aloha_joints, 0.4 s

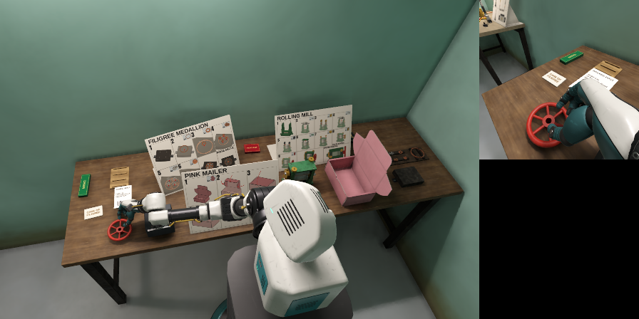R joints 7 30 81 9 -41 78, 533 -476 82, 53 29 -80, 50 -87 1, 19, tips 15 23 124, 16 70 125, 6 44 73, -10 40 66, -22 39 59. Torso joints 432. Base. Camera 220 263 1319, -16 -61 -77, -98 22 3
[0.113, 0.524, 1.407, 0.150, -0.708, 1.362, 0.19, 0.015, 0.023, 0.124, 0.016, 0.070, 0.125, 0.006, 0.044, 0.073, -0.010, 0.040, 0.066, -0.022, 0.039, 0.059, 0.432, 0.000, 0.000, 0.000]

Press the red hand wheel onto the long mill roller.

[0.116, 0.517, 1.368, 0.115, -0.695, 1.414, 0.27, 0.015, 0.018, 0.124, 0.015, 0.076, 0.125, 0.006, 0.044, 0.074, -0.010, 0.040, 0.067, -0.022, 0.039, 0.060, 0.432, 0.000, 0.000, 0.000]
